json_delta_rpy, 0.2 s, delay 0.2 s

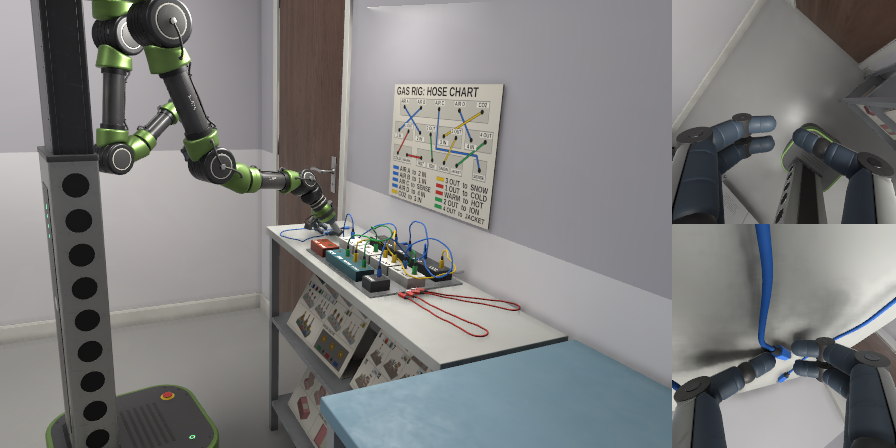R 670 -89 858, 45 45 -77, -38 88 29, 15, tips 0 -17 129, 12 15 131, -12 16 131. L 359 341 1058, 11 33 -94, 48 -84 -24, 16, tips 0 17 130, 12 -16 131, -12 -16 130. Base. Camera -299 -1572 1334, 54 80 -24, 83 -55 3

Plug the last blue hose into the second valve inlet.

{"right": {"position": {"x": 0.7, "y": -0.4, "z": -2.2}, "rotation": {"roll": 0.6, "pitch": 1.0, "yaw": 0.0}, "grip": 0.03, "thumb": {"thumb_x": 0.0, "thumb_y": 2.3, "thumb_z": -0.2}, "index": {"index_x": 0.0, "index_y": -1.9, "index_z": 0.1}, "middle": {"middle_x": 0.0, "middle_y": -1.9, "middle_z": 0.1}}}
